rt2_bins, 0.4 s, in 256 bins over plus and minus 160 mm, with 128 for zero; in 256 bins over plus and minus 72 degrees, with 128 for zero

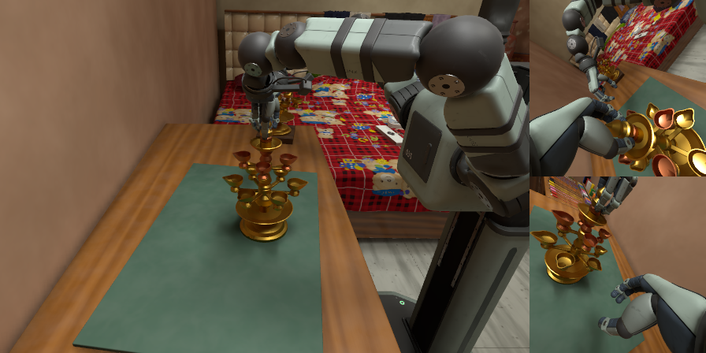R 482 -178 208, -9 12 -99, 84 55 -1, 35, tips 13 16 104, 20 63 105, 5 63 105, -8 34 55. L 492 17 273, 0 0 -100, 5 100 0, 19, tips 13 -21 105, 20 -54 106, 5 -52 106, -9 -35 48. Base. Camera 508 693 547, -2 -87 -50, -100 1 2

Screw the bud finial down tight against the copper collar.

0 128 128 128 128 128 128 144 128 128 128 128 128 128 128 128 128 128 128 128 128 127 128 128 128 66 243 128 127 128 128 128 128 128 129 127 128 127 127 128 128 128
